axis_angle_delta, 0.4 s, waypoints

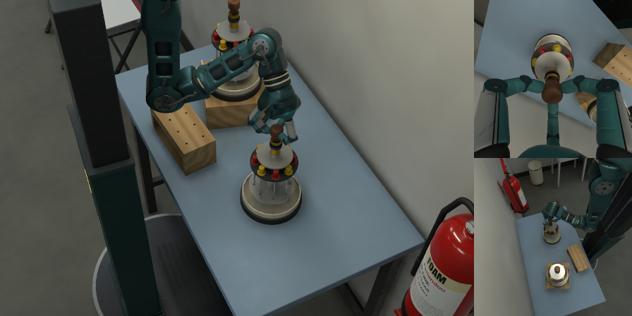R 283 -129 280, 0 0 -100, -17 99 0, 26, tips 0 -23 136, 19 11 136, -17 10 136. Base. Camera -190 -1060 1503, 23 57 -79, 93 -36 1

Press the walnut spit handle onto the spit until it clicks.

position: 0.0 -0.1 -1.2; rotation: 0.28 0.91 -0.30 0.1; gripper: 1.1; thumb: 0.0 1.5 -1.0; index: -2.1 -1.2 -1.7; middle: 2.0 -1.3 -1.7
base: 0.0 0.0 0.0
